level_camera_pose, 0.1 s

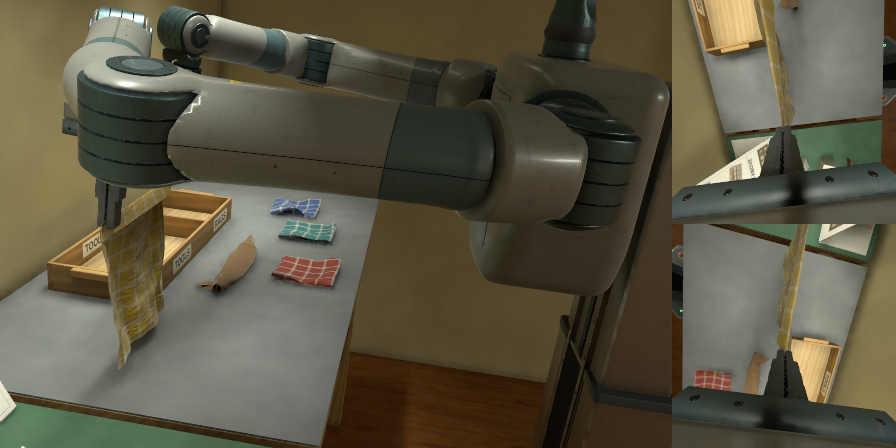R -271 332 1092, -10 100 1, -99 -10 10, 2. L -299 333 862, -8 100 1, 99 8 -14, 2. Base. Camera 604, 3 34 94, 99 -10 0
R432583523490600501401490510002 L425583466492600501599508486002 B500500500

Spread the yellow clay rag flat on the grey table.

R434582523491600501401491513000 L426582465491600501599509486000
